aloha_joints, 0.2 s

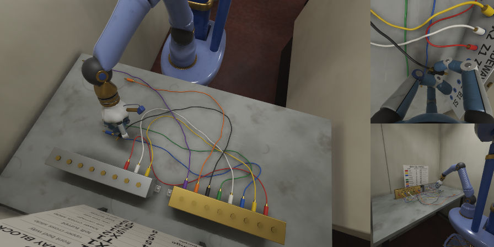R joints -3 19 -20 98 29 49 -17, 583 -66 65, 37 16 -92, 90 -30 31, 20, tips 0 28 100, 12 5 132, -12 4 131. Torso joints 397. Base. Camera 701 199 676, -34 -9 -94, -30 96 2
[-0.044, 0.329, -0.356, 1.718, 0.504, 0.849, -0.288, 0.14, 0.000, 0.028, 0.100, 0.012, 0.005, 0.132, -0.012, 0.004, 0.131, 0.397, 0.000, 0.000, 0.000]

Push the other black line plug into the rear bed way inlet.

[0.046, 0.456, -0.281, 1.543, 0.593, 0.976, -0.480, 0.04, 0.000, 0.028, 0.100, 0.005, 0.004, 0.128, -0.004, 0.004, 0.127, 0.397, 0.000, 0.000, 0.000]
